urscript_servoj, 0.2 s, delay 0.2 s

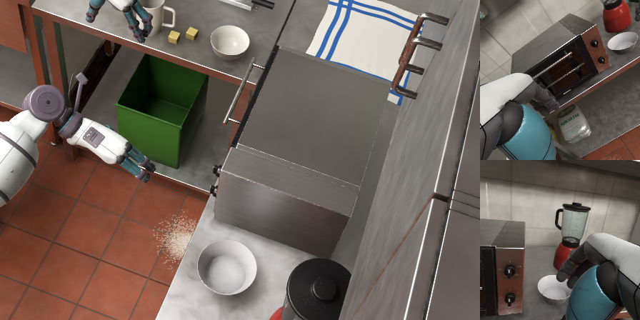R joints 140 42 -81 118 -130 88 -73, 782 -56 1161, 44 29 -85, 85 -44 29, 66, tips 21 15 153, 30 102 155, 6 101 155. L joints 30 127 36 121 108 -67 52, 590 259 1225, 0 0 -100, -100 0 0, 119, tips 21 14 152, 30 -130 154, 6 -130 154. Torso joints 302. Camera 1174 -899 2619, -10 54 -84, 94 33 11
servoj([2.4360, 0.7266, -1.4111, 2.0517, -2.2691, 1.5351, -1.2818]) # right
rq_move(113) # right
set_thumb([0.021, 0.015, 0.153]) # right
set_index([0.030, 0.102, 0.155]) # right
set_middle([0.006, 0.101, 0.155]) # right
servoj([0.5250, 2.2203, 0.6285, 2.1199, 1.8825, -1.1608, 0.9020]) # left
rq_move(0) # left
set_thumb([0.021, 0.014, 0.152]) # left
set_index([0.030, -0.130, 0.154]) # left
set_middle([0.006, -0.130, 0.154]) # left
set_torso([0.302])

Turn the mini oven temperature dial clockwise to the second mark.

servoj([2.3298, 0.5605, -1.4935, 2.0136, -2.6628, 1.6660, -0.7976]) # right
rq_move(130) # right
set_thumb([0.021, 0.020, 0.153]) # right
set_index([0.030, 0.096, 0.155]) # right
set_middle([0.006, 0.096, 0.155]) # right
servoj([0.5249, 2.2183, 0.6273, 2.1216, 1.8814, -1.1597, 0.9028]) # left
set_torso([0.303])
